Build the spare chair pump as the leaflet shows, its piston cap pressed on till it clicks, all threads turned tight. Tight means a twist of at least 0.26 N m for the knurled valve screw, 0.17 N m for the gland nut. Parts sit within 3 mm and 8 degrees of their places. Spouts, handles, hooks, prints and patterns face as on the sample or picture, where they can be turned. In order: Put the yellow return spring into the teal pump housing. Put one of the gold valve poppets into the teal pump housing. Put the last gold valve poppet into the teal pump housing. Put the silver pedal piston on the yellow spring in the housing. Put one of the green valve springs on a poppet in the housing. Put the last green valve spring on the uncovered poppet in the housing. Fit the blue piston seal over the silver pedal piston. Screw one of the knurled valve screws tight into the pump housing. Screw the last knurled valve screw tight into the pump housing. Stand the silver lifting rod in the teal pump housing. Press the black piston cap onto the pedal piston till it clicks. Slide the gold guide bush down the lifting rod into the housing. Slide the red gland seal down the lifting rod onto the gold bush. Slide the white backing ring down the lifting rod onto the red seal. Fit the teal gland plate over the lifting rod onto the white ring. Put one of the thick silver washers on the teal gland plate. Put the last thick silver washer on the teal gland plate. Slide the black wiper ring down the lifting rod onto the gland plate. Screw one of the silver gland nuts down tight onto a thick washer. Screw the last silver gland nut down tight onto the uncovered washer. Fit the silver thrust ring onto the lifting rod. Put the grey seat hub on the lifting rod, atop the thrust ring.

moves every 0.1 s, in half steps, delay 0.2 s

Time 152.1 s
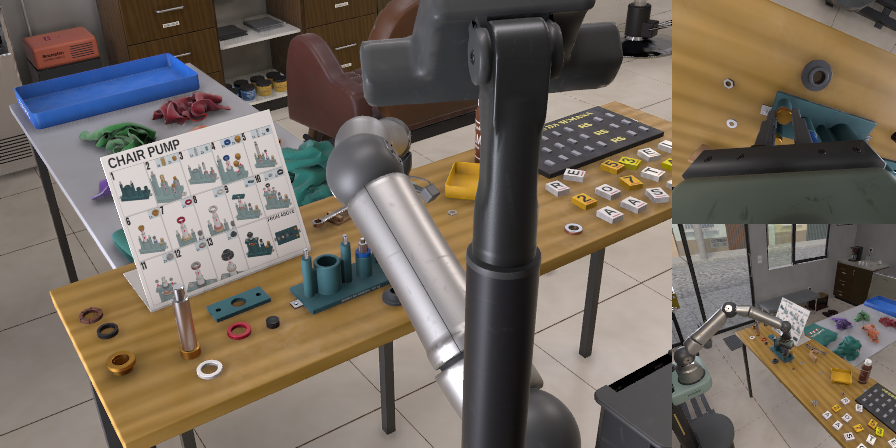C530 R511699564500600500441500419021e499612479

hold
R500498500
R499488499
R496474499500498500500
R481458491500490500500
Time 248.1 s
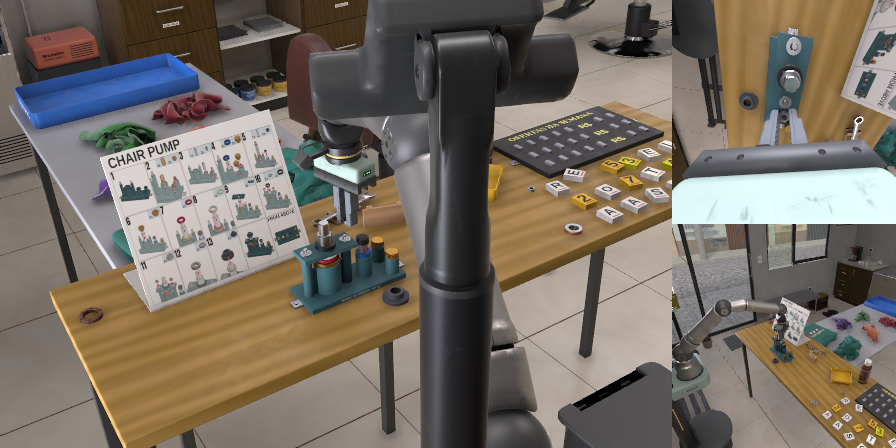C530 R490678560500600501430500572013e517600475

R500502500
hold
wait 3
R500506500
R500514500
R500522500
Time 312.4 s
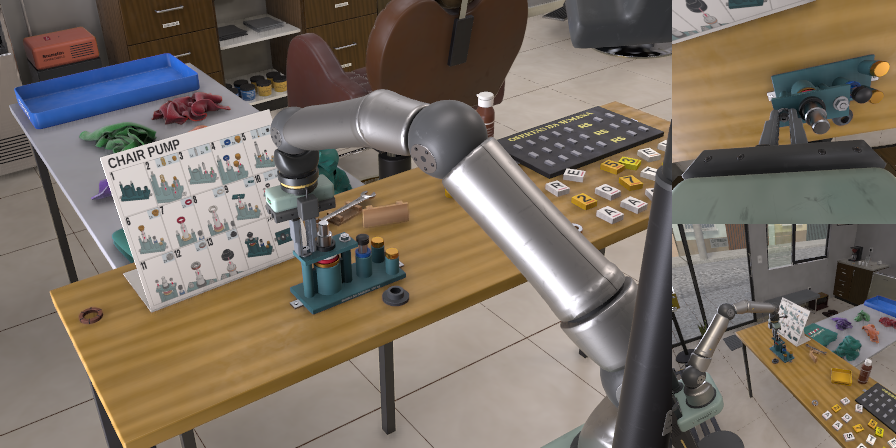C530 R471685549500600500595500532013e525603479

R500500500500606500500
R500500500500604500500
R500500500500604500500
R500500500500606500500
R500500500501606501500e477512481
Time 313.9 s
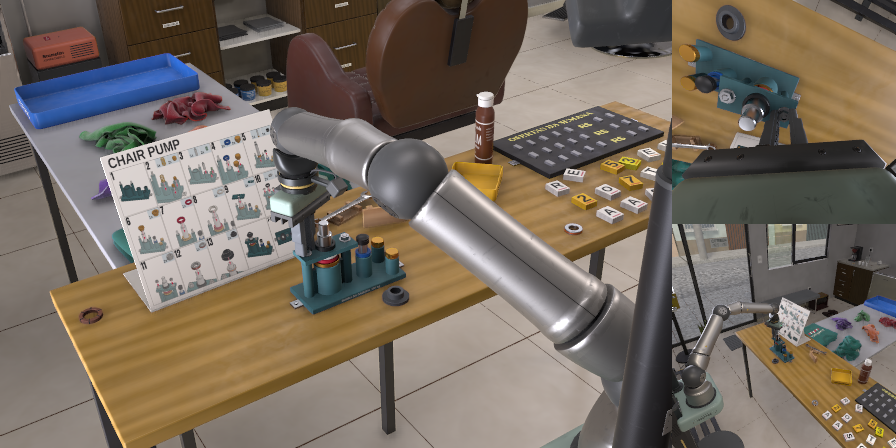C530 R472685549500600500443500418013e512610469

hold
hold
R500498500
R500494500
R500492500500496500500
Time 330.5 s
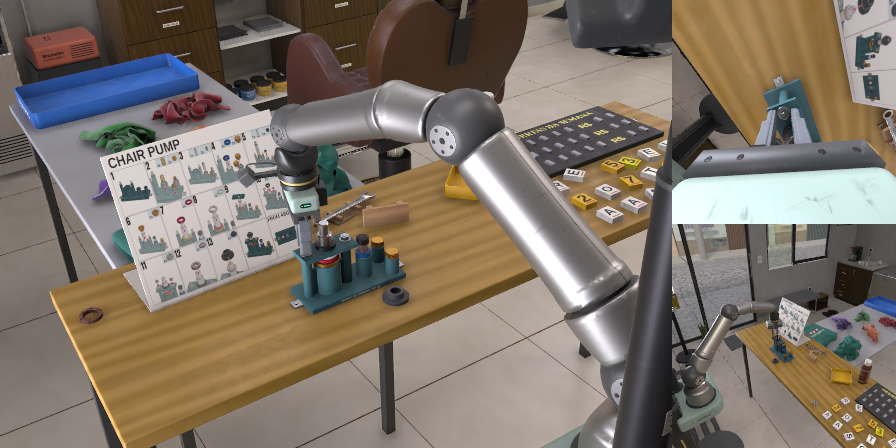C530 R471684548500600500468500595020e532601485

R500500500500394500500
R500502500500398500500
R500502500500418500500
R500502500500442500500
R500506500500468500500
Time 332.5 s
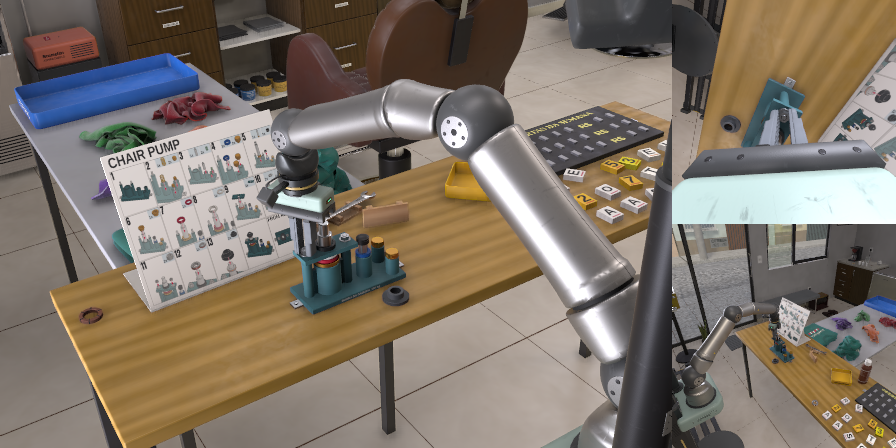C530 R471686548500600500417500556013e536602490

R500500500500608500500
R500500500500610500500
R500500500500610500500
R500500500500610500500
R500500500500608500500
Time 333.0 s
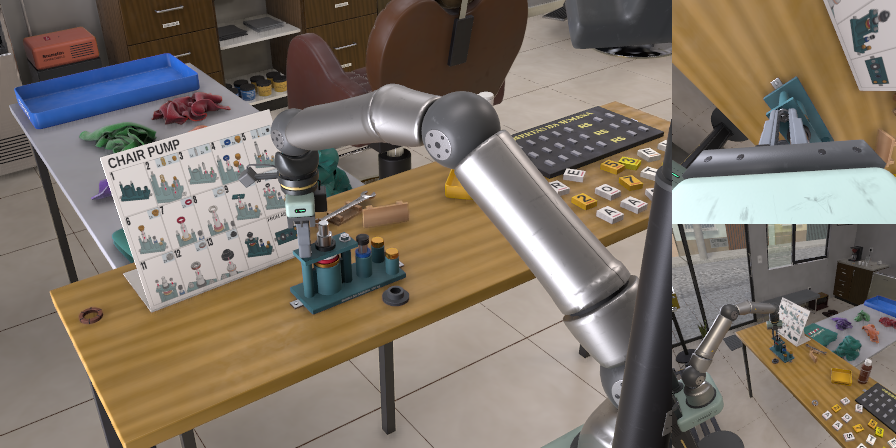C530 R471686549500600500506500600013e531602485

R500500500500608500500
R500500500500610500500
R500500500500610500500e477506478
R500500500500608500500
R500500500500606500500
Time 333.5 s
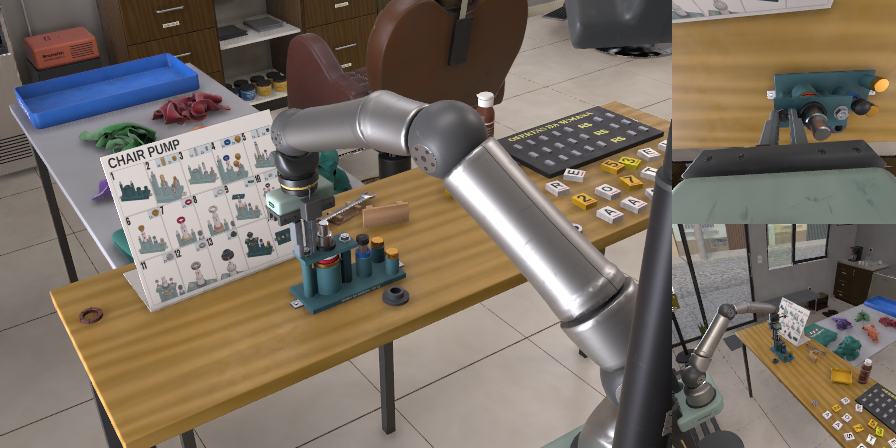C530 R471686549500600500589500545013e526603480

R500500500501596501500
R499500499501578501500
R499500499500552500500
R500500500500530500500
R500500500500516500500
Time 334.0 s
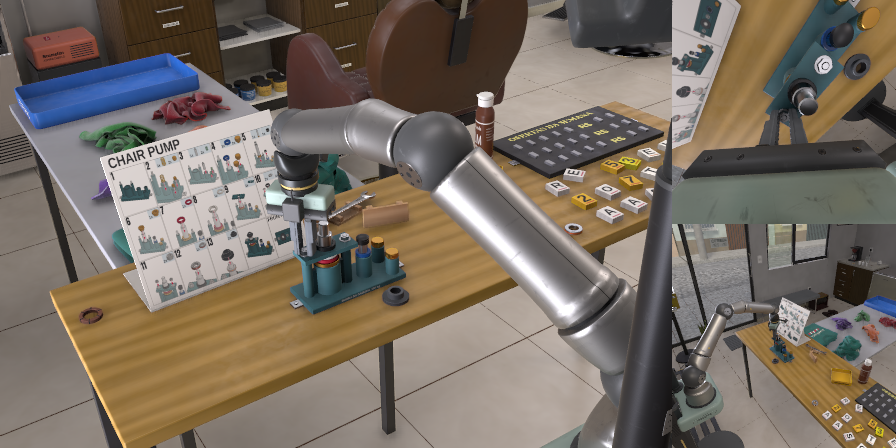C530 R472686549500600500593500463013e521605476

R500500500500508500500
R499500499500504500500
hold
hold
R500500500500510500500
R500500500500518500500
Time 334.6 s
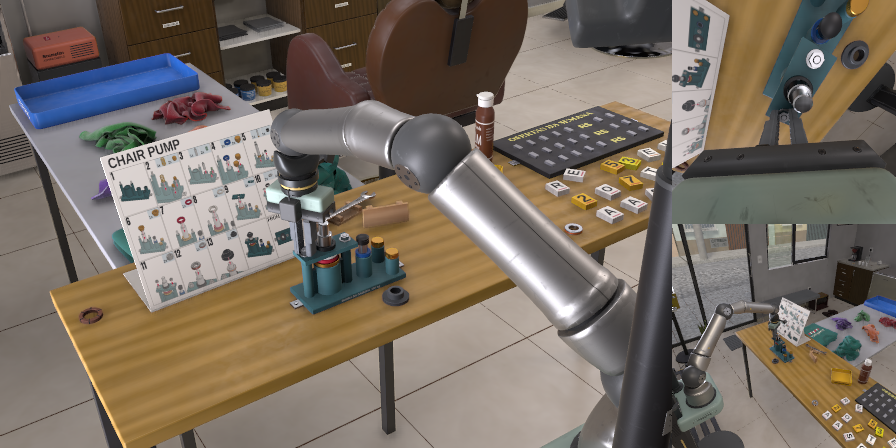C530 R472686549500600500588500453013e520605475

R499500499500520500500
R499500499500518500500
R499500499500512500500
hold
hold
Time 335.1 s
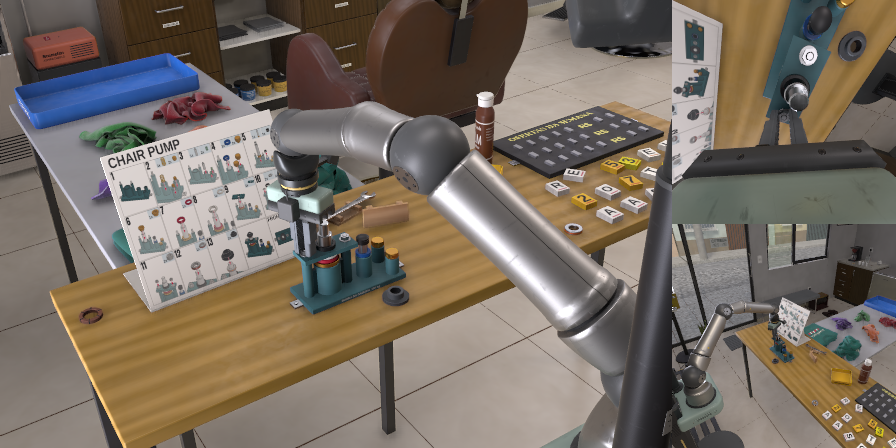C530 R472686549500600500582500443013e519605475

R500500500500502503510
R500500500500502503507
R500500500500502500500
hold
hold
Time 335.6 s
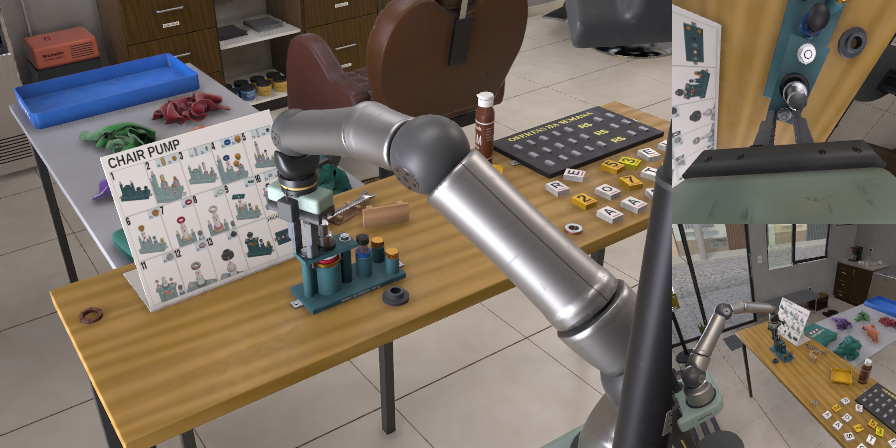C530 R471686548499600500581501441021e520605475

R501490501
R501476501
R509454503
R519438507500500500504
R540430516500496500500
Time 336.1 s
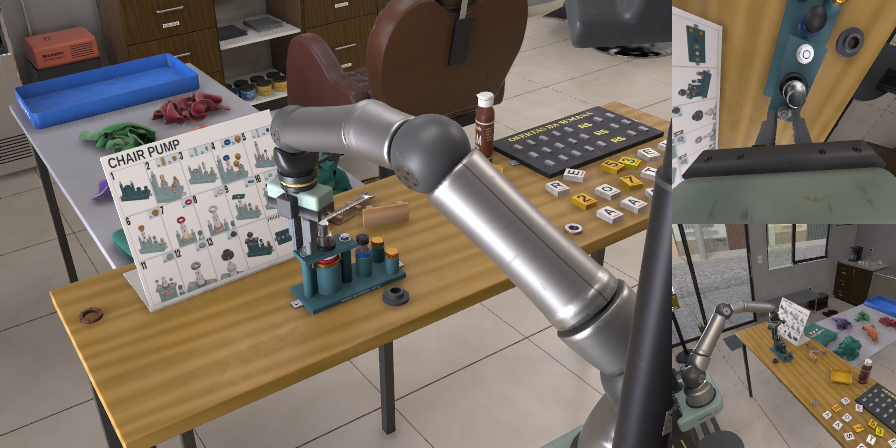C530 R471683548499600500581501441020e520604474

R563434524500494500504
R583450529500494500500
R594470534500492500504e538472506
R597486537499492499500
R599496539499492499503
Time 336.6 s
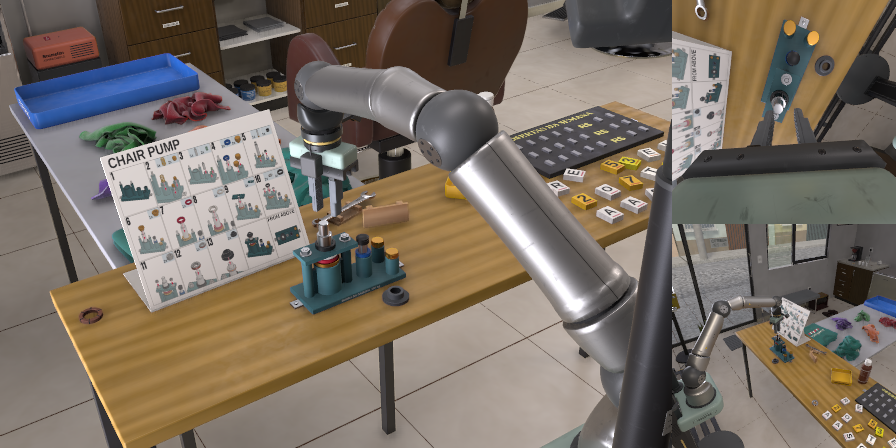C530 R485667553499600501583501444028e529596474

R601502539500492500500
R600508537500492500504
R600512537500492500500
R599518539501492499500
R597520537501492499500
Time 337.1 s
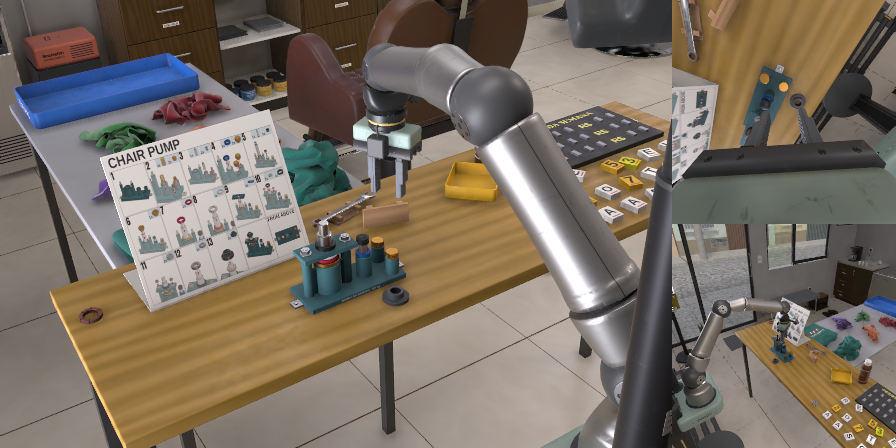C530 R513666563499600500587501450039e540591478

R596522536500492500505
R597526537500492500500
R597530537500492500500
R594534537499492499500e522516538
R593536536499494499503e521520539
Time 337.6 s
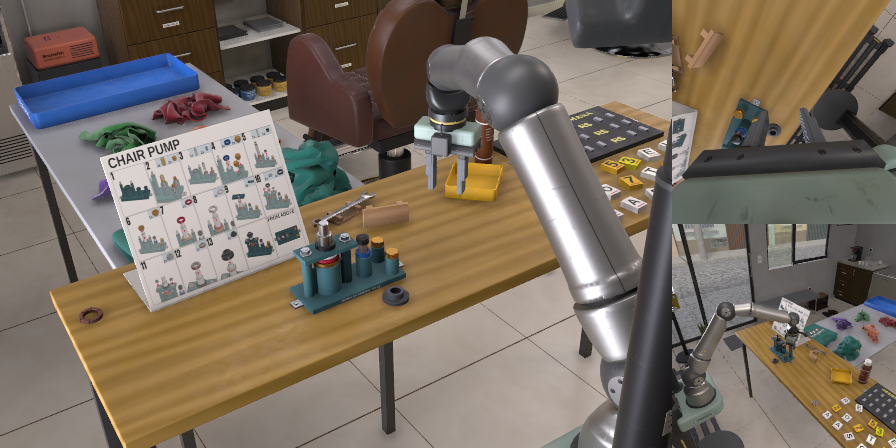C530 R540672574499600501590501457044e549591486

R591538535501494499500e528520540
R594540534501492499500e532522542
R591542535500492500500e534526546
R590546536500492500500e536530546
R590546536501492501500e539534546
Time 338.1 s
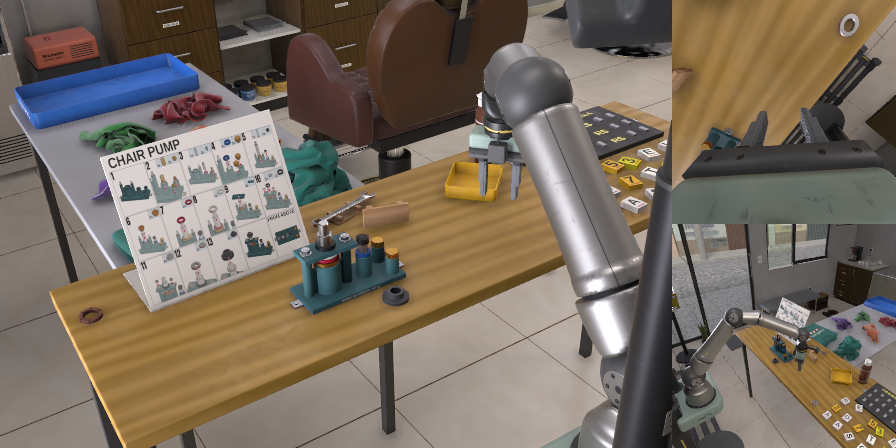C530 R566682583500600500593500464047e557596497

R589546535501494501504
R590546533501494499500
R586546532501494499500
R573544528500494500500
R560540524500494500500
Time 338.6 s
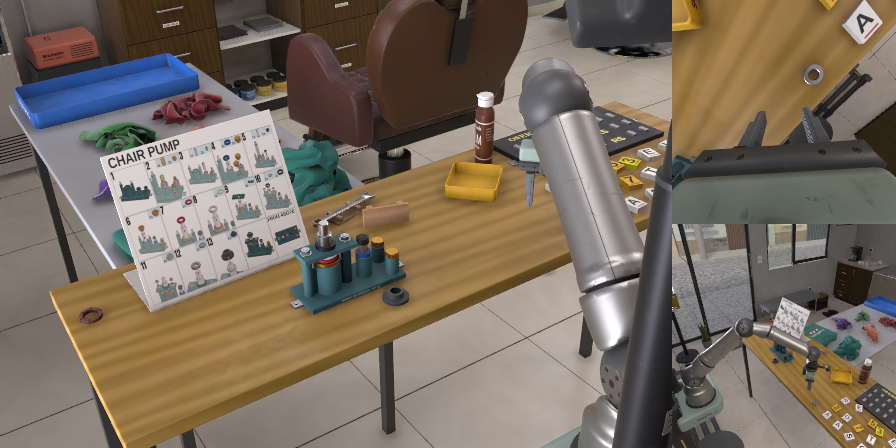C530 R591695593500600500596501471051e568606510

R539530515
R520522508
hold
R501504501
hold
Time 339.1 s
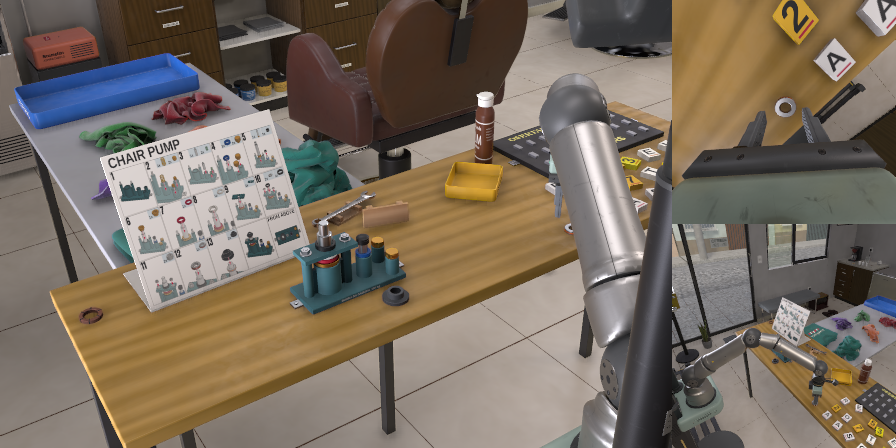C530 R605704598499600500597501474051e577615518

hold
hold
R500506497
R500514497
R500524497500498500500
R501530499500498500497
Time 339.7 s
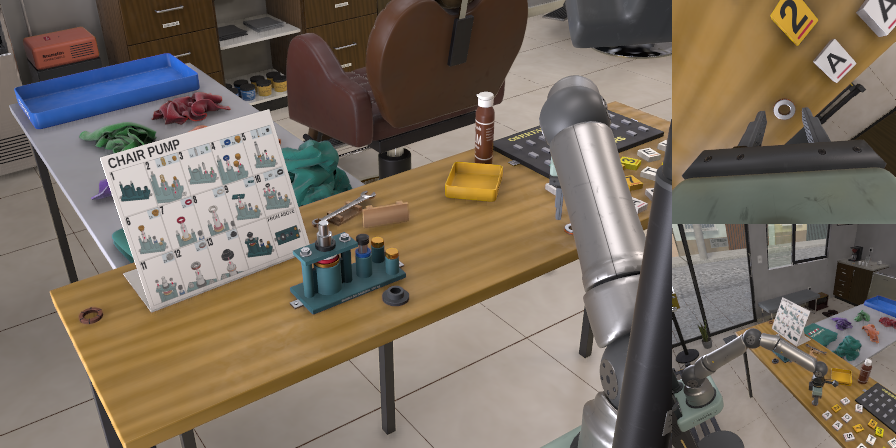C530 R606706598500600500597500474051e577615518

R500526500
R500518500
hold
R500502500
hold
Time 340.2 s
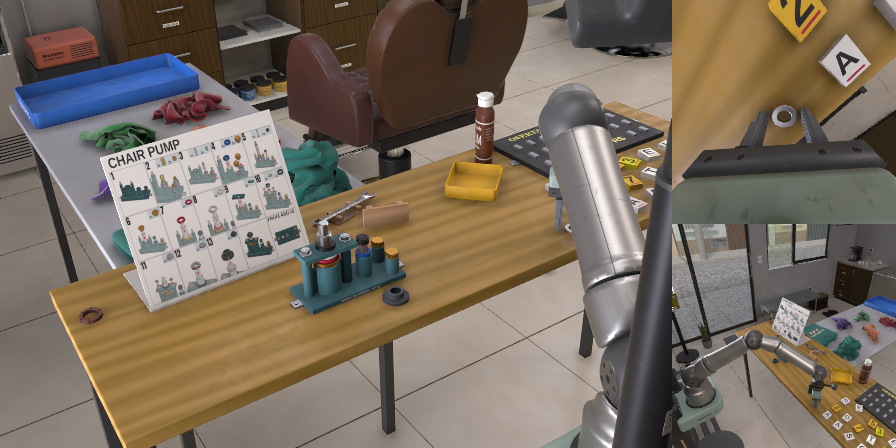C530 R606712597500600500597500475048e577617519

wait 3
R500500500500500500460
R500500500500500500460
R500500500500500500460
R500500500500500500490
R500496500500500500490
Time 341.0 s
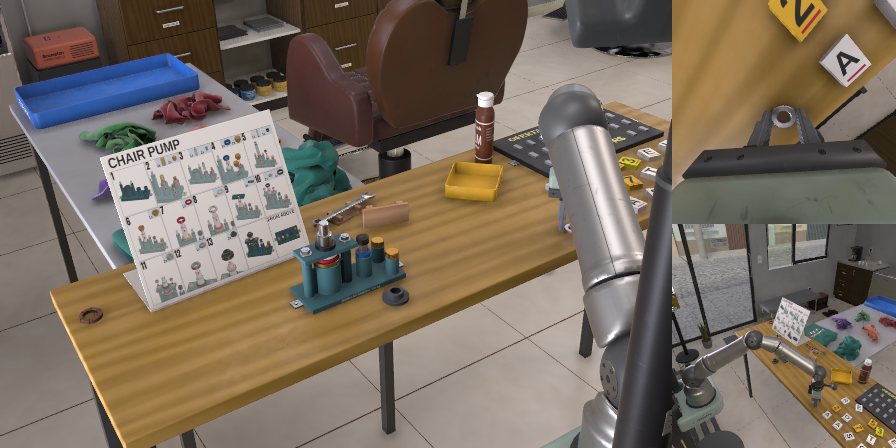C530 R605712597500600500597500475034e577618519

R499486499500500500490
R483472495500498500500
R460460487499494499500
R439452477499488499500
R421448469500486500500
R413448467500484500500
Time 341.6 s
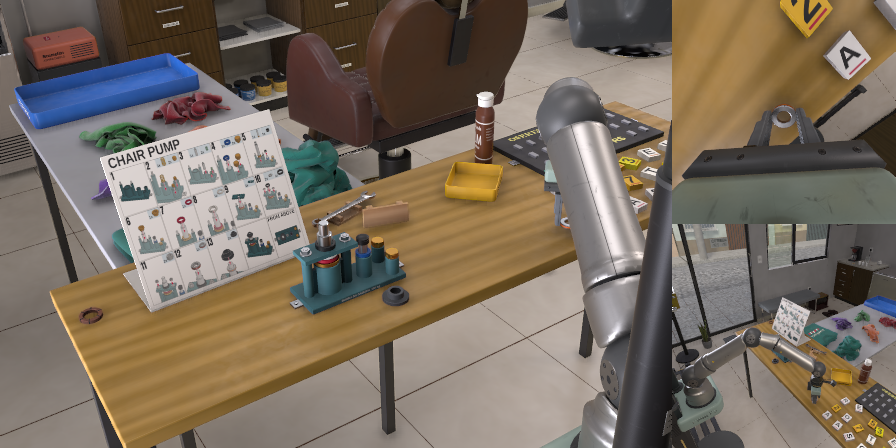C530 R601706596500600500597500477034e574614516

R410448467500484500500
R409450468499484501500e458462454
R407450467499482501500
R406452466499482499500
R407454467500484500500
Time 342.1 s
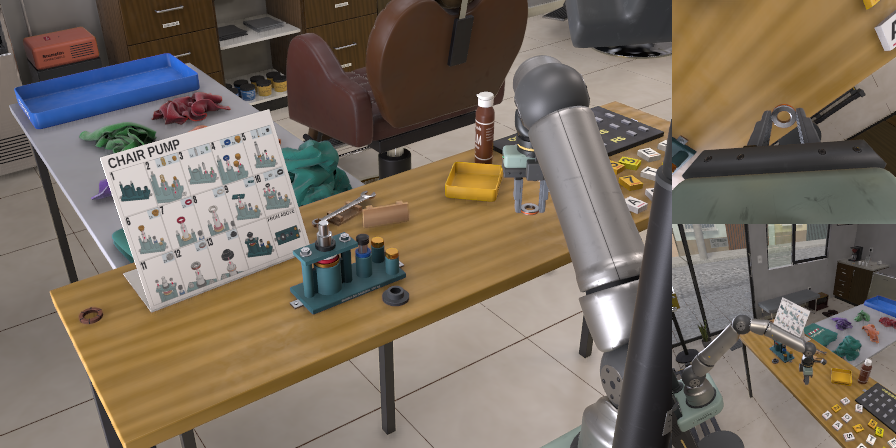C530 R578692588500600501600500492034e563601504

R406458466500484500500
R406460466500482500500
R403462466500482500500
R403466466499482501500
R402472464499482501500
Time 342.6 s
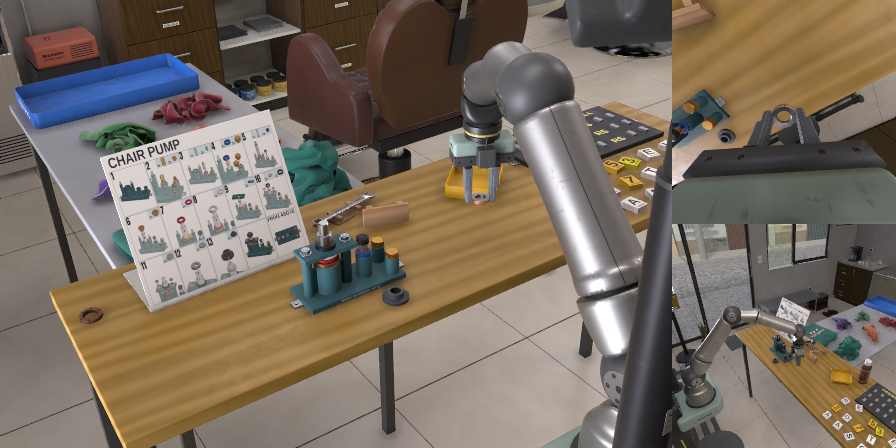C530 R551680578500600501600500509034e555593492

R399474464500482500500
R399478464500482500500
R399484464500482500500
R399486464500482500500
R397488463500482500500e460512484
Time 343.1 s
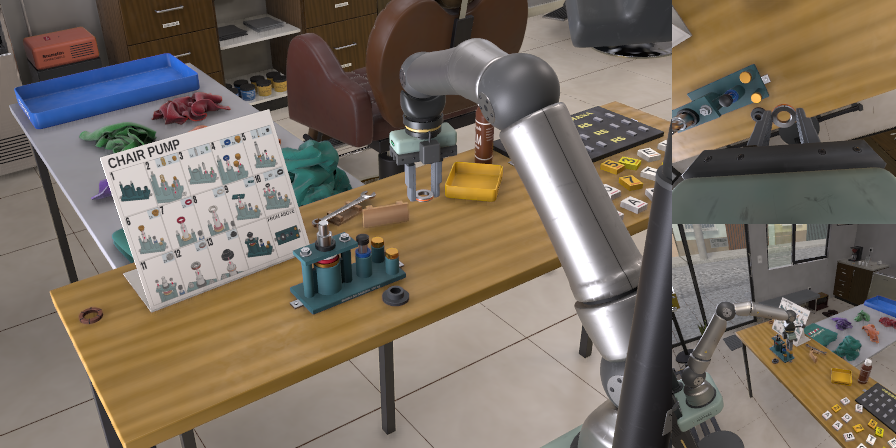C530 R524672569500600500597500526034e548590484

R397490463500482500500
R397492463500482500500
R406496466499482501500
R417500471499484501500
R440504479500490500500
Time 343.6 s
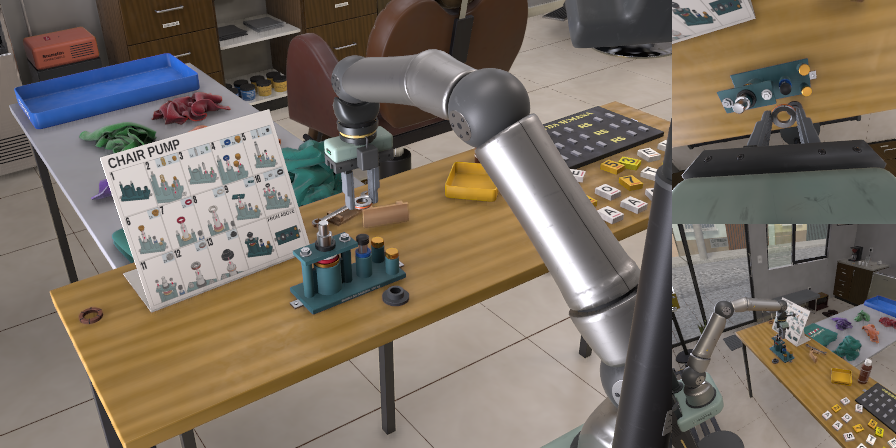C530 R495669559500600500591500542034e538594480

R463508487500494500500
R481508493
hold
R500502500
hold
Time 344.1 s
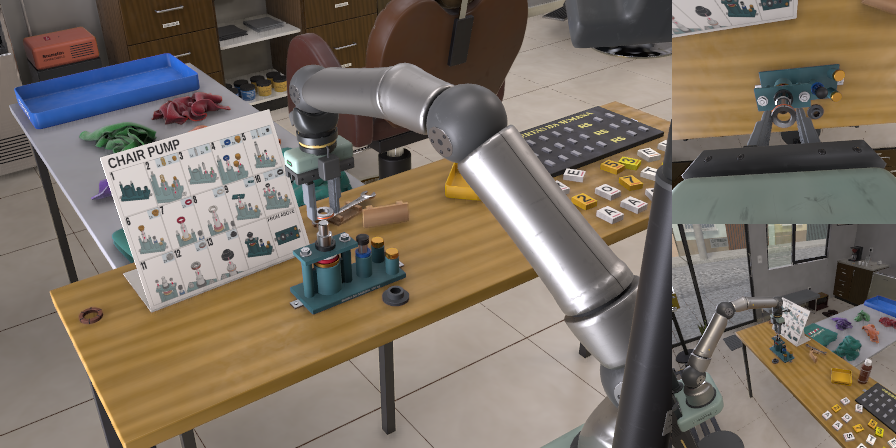C530 R480670554500600500586500550034e532598480

hold
hold
R501508501
R500516503
R499520501500498500500
R500522500
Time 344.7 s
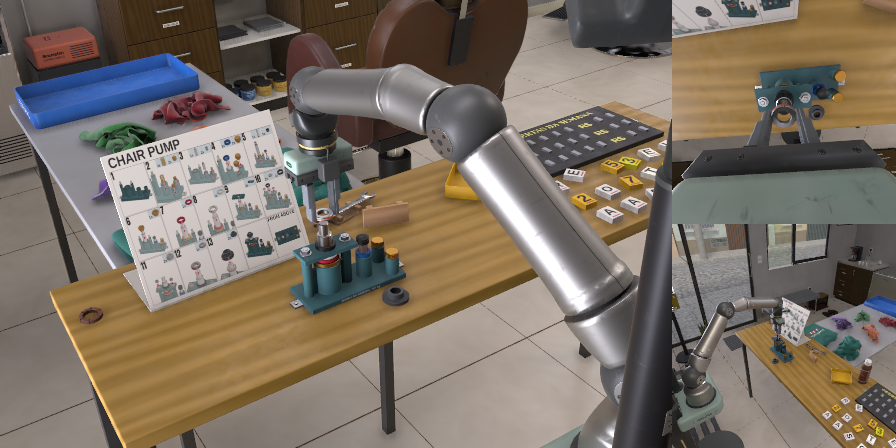C530 R480671554500600500586500550034e532598480

R500524500
R500526500
R500522500
R500514500
R500506500
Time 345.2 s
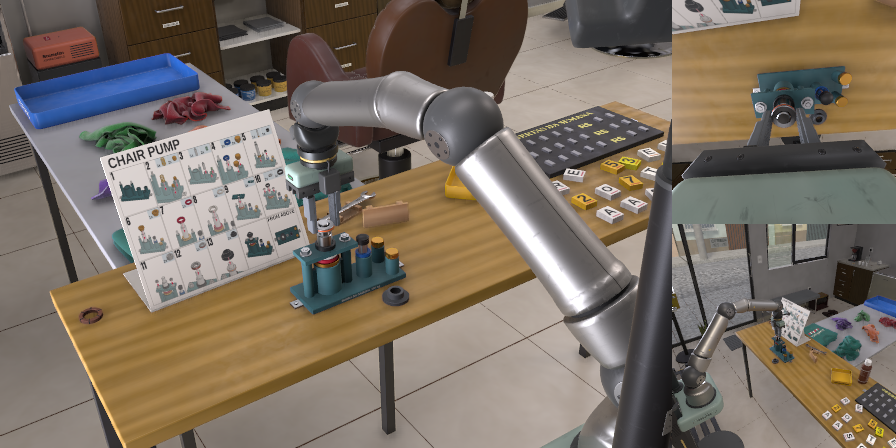C530 R480677554500600500586500551034e531599481

R500502500
hold
hold
R500502500500500500510
hold
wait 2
